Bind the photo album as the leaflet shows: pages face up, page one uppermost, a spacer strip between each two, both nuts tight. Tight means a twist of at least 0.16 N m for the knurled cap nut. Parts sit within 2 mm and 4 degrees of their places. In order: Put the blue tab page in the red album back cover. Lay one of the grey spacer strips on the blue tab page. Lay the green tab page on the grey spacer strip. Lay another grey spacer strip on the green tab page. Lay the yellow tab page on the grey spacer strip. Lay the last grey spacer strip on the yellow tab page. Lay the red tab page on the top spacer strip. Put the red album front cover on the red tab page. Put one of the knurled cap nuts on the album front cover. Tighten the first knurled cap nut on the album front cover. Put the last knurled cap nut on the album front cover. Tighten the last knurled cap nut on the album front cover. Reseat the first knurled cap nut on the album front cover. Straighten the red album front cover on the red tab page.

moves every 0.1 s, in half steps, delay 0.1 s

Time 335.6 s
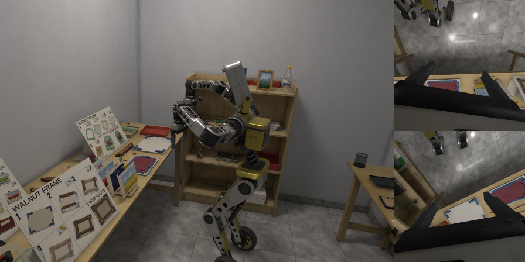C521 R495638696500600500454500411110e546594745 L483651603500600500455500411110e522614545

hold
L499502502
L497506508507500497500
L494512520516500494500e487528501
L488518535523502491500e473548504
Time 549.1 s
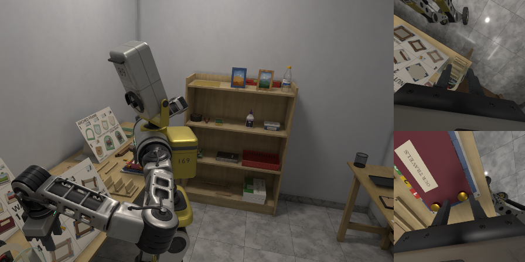C521 R424697625500600500593500463045e481598620 L415636394498596526506526404036e485603373

R508524498500488500500
R504524501
R500518500
R500510500
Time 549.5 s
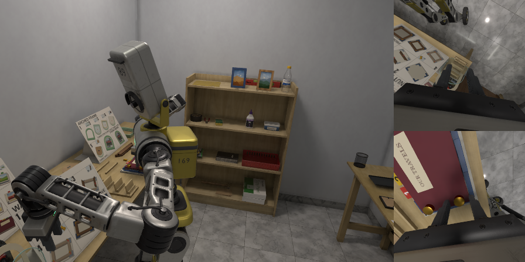C521 R426701625500600500596500471045e477596622 L415636394498596526506526404036e485603373

hold
hold
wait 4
R500500500500498500460
R498500499500498500460
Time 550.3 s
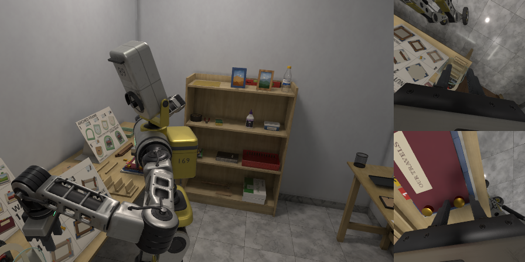C521 R426702625500600500596500470045e477596622 L415636394498596526506526404036e485603373

R498500499500500500460
hold
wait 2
R500500500500510500500
R500500500500530500500
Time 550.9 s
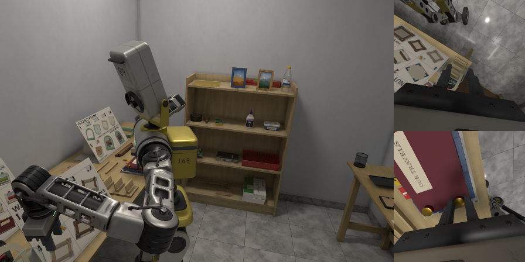C521 R426702625500600500596500471024e477596622 L415636394498596526506526404036e485603373

R500500500500548500500
R500500500500556500500e512512496
R500500500500556500500
R502500501500552500500
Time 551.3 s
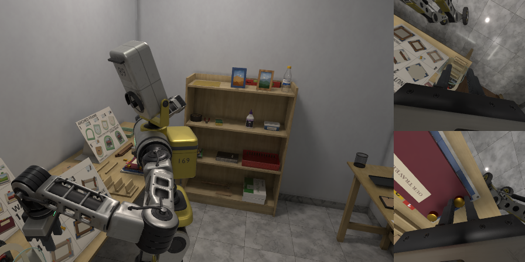C521 R425702625500600500582500443024e478598621 L415636394498596526506526404036e485603373

R502500501500538500500
R502500501501520498500
R500500500
hold
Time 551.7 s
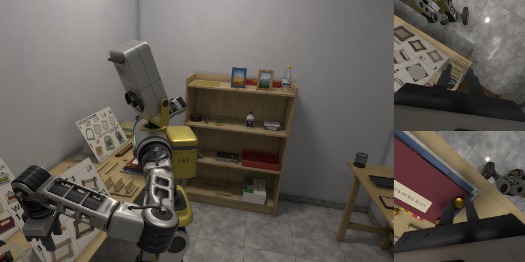C521 R426702625500600500564500423024e479599621 L415636394498596526506526404036e485603373

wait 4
R500500500499500502521
hold
R500500500500500500500
hold
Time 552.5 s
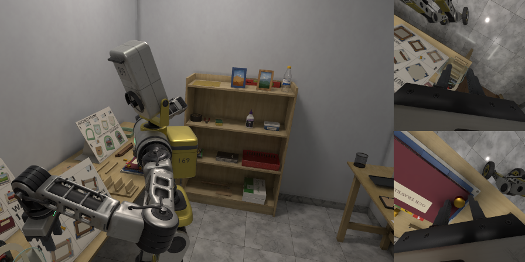C521 R426702625500600500563500423045e479599621 L415636394498596526506526404036e485603373

hold
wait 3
R500500500500500500460
R500500500500500500460
R500500500500500500460
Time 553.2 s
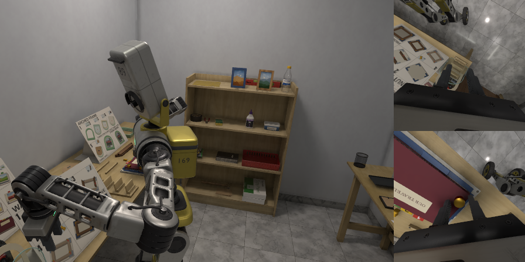C521 R426702625500600500563500423026e479599621 L415636394498596526506526404036e485603373

hold
R500502500
R500506500
R500510500e500510500
R500514500
R500516500
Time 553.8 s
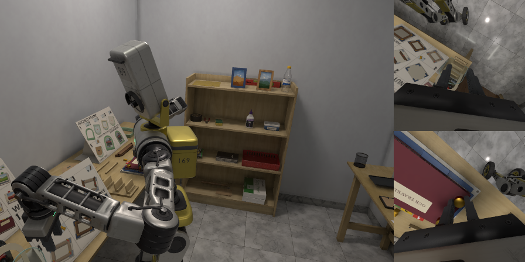C521 R426702625500600501563500423024e479600621 L415636393498596526506526404036e485603373

hold
hold
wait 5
R500506500500500500512
R500500500
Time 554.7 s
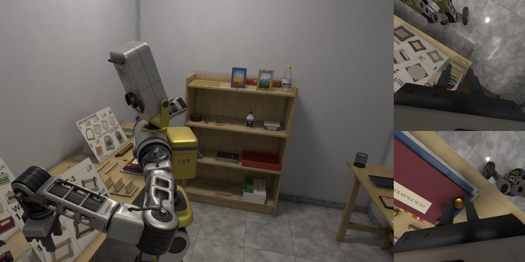C521 R426703625500600501563500423024e479600621 L415636393498596526506526404036e484604373

hold
hold
R500500500
R500496500
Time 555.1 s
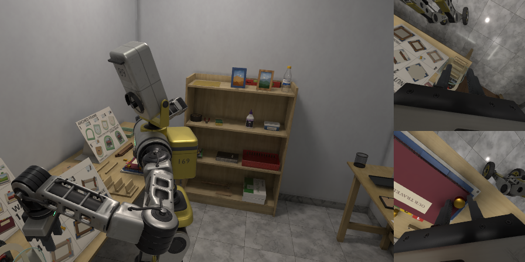C521 R426703625500600501563500423036e479600621 L415636393498596526506526404036e484604373

R500480500
R501462503
R502442511e509456489
R504428522e510442485
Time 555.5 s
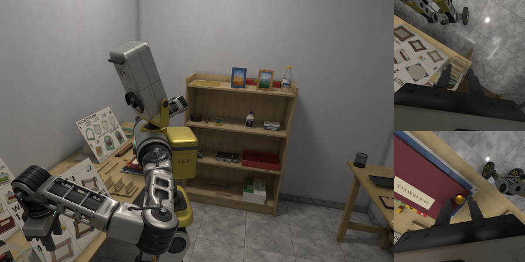C521 R426697626500600501563500423036e481597620 L415636394498596526506526404036e484604373

R508426534e507440483
R510430546e511452481
R508436549
R508444542
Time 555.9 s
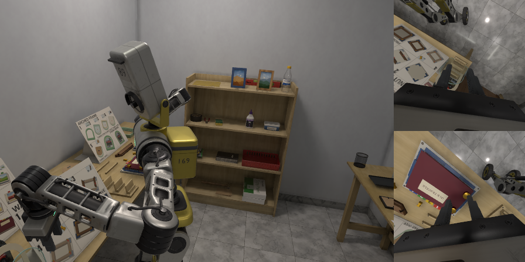C521 R427681634500600501563500423036e483585616 L415636394498596526506526404036e485604373

R507460529
R504478519
R501490510
hold
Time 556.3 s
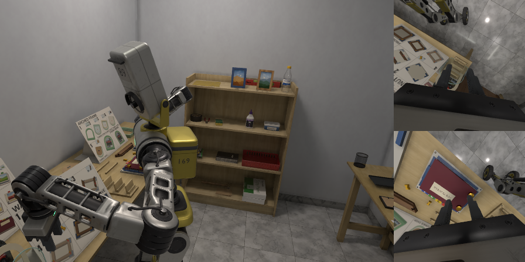C521 R429673640500600501563500423036e486582614 L415636394498596526506526404036e484604373

hold
hold
hold
hold
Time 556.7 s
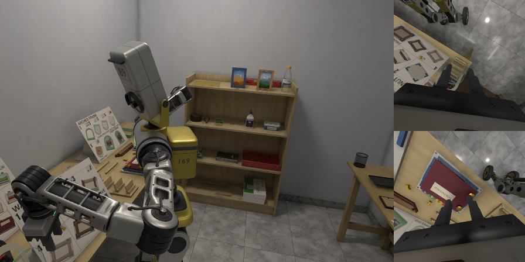C521 R429673640500600501563500423036e486582614 L415636394498596526506526404036e484604373

hold
hold
hold
hold
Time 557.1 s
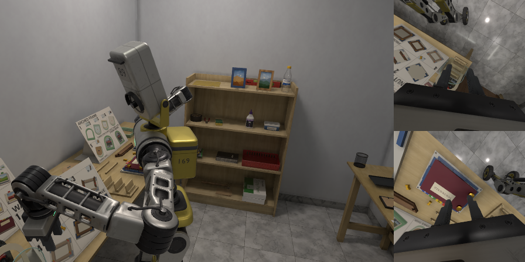C521 R429673640500600501563500423036e486582614 L415636394498596526506526404036e484604373

done
